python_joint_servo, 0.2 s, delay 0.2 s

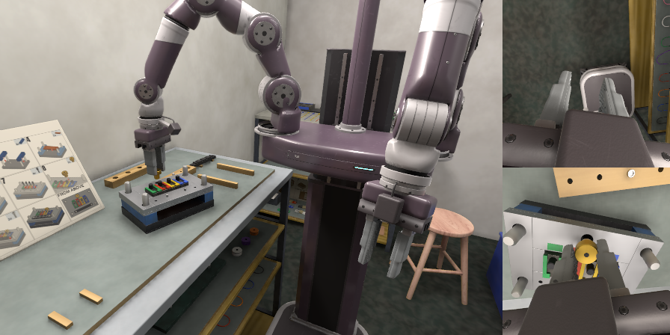R joints 57 21 27 105 1 27 28, 250 -484 126, 0 1 -100, -100 -6 0, 27. L joints -7 18 21 117 11 12 -21, 424 134 149, 21 -6 -98, -32 -95 -1, 36. Torso joints 784. Base. Camera 880 113 462, -84 -39 -36, -43 90 3
right.servo_j([1.002, 0.360, 0.478, 1.832, 0.012, 0.478, 0.494])
right.gripper.move(0.027)
left.servo_j([-0.125, 0.314, 0.366, 2.041, 0.184, 0.206, -0.374])
left.gripper.move(0.036)
torso.move(0.784)
base.move(0.000, 0.000, 0.000)

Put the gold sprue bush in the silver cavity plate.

right.servo_j([1.002, 0.383, 0.495, 1.827, 0.013, 0.444, 0.493])
right.gripper.move(0.018)
left.servo_j([-0.125, 0.313, 0.366, 2.041, 0.185, 0.206, -0.375])
